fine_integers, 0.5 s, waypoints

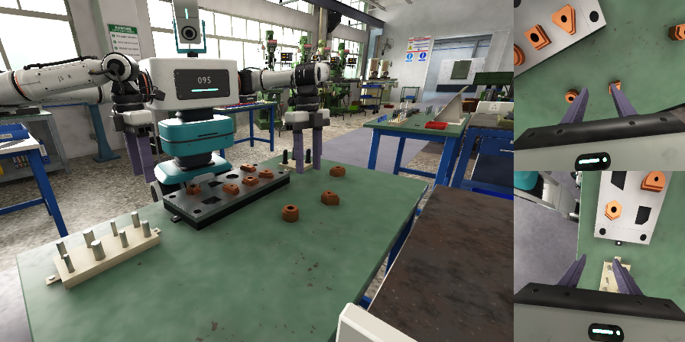R 310 -276 953, 0 1 -100, 99 17 0, 64. L 517 136 931, 12 -2 -99, 13 99 -1, 54. Base. Camera 966 -387 1184, -75 55 -36, 60 80 -2
31007,-27559,95338,-20220,-24018,-89,6412,51675,13644,93108,1889,30176,-211,5378,0,0,0

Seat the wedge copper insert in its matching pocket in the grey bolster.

31013,-27561,95333,-20218,-24019,-88,6412,56827,17558,89304,3732,31203,-17,5378,-1,3,1
